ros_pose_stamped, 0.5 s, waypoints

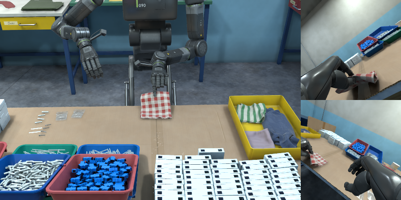R 447 -240 146, 31 32 -90, 91 16 38, 32, tips 15 23 124, 21 70 125, 4 71 125, -13 71 122, -28 73 109. L 506 6 71, 69 -5 -72, -72 0 -69, 0, tips 14 -37 125, 17 -52 126, 6 -45 63, -10 -43 56, -22 -42 51. Base. Camera 1724 -42 808, -85 2 -53, 3 100 -1
right_pose: {position: {x: 0.4473, y: -0.2401, z: 0.1462}, orientation: {x: 0.605, y: 0.762, z: 0.228, w: 0.025}}
right_gripper: {position: 0.0320}
right_thumb: {thumb_x: 0.0147, thumb_y: 0.0232, thumb_z: 0.1243}
right_index: {index_x: 0.0209, index_y: 0.0700, index_z: 0.1252}
right_middle: {middle_x: 0.0040, middle_y: 0.0705, middle_z: 0.1254}
right_ring: {ring_x: -0.0126, ring_y: 0.0709, ring_z: 0.1219}
right_little: {little_x: -0.0276, little_y: 0.0728, little_z: 0.1091}
left_pose: {position: {x: 0.5057, y: 0.0061, z: 0.0706}, orientation: {x: -0.649, y: 0.662, z: -0.280, w: 0.249}}
left_gripper: {position: 0.0000}
left_thumb: {thumb_x: 0.0145, thumb_y: -0.0368, thumb_z: 0.1255}
left_index: {index_x: 0.0166, index_y: -0.0521, index_z: 0.1258}
left_middle: {middle_x: 0.0063, middle_y: -0.0448, middle_z: 0.0628}
left_ring: {ring_x: -0.0100, ring_y: -0.0432, ring_z: 0.0556}
left_little: {little_x: -0.0219, little_y: -0.0417, little_z: 0.0509}
base: {forward: 0.0000, left: 0.0000, turn_left: 0.000}

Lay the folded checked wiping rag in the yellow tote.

right_pose: {position: {x: 0.4482, y: -0.2400, z: 0.1458}, orientation: {x: 0.605, y: 0.762, z: 0.228, w: 0.025}}
right_gripper: {position: 0.0322}
right_thumb: {thumb_x: 0.0148, thumb_y: 0.0231, thumb_z: 0.1243}
right_index: {index_x: 0.0209, index_y: 0.0701, index_z: 0.1251}
right_middle: {middle_x: 0.0040, middle_y: 0.0707, middle_z: 0.1253}
right_ring: {ring_x: -0.0125, ring_y: 0.0705, ring_z: 0.1218}
right_little: {little_x: -0.0275, little_y: 0.0724, little_z: 0.1091}
left_pose: {position: {x: 0.5931, y: 0.0091, z: 0.1931}, orientation: {x: -0.705, y: 0.704, z: -0.059, w: 0.060}}
left_gripper: {position: 0.0006}
left_thumb: {thumb_x: 0.0165, thumb_y: -0.0557, thumb_z: 0.1189}
left_index: {index_x: 0.0196, index_y: -0.0352, index_z: 0.1191}
left_middle: {middle_x: 0.0064, middle_y: -0.0448, middle_z: 0.0627}
left_ring: {ring_x: -0.0100, ring_y: -0.0428, ring_z: 0.0558}
left_little: {little_x: -0.0215, little_y: -0.0417, little_z: 0.0509}
